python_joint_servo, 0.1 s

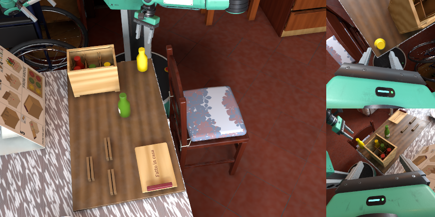R joints 26 64 19 125 -66 94 -13, 426 -343 378, 35 68 -64, 88 -48 -2, 110. L joints 103 36 -95 141 -98 79 78, 380 74 200, 25 -15 -96, -49 -87 1, 54. Torso joints 566. Base. Camera 1630 156 1281, -61 1 -79, -1 100 2
right.servo_j([0.450, 1.120, 0.340, 2.180, -1.160, 1.635, -0.226])
right.gripper.move(0.110)
left.servo_j([1.802, 0.622, -1.666, 2.466, -1.717, 1.374, 1.363])
left.gripper.move(0.054)
torso.move(0.566)
base.move(0.000, 0.000, 0.000)

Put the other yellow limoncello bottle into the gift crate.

left.servo_j([1.751, 0.611, -1.707, 2.449, -1.799, 1.360, 1.365])
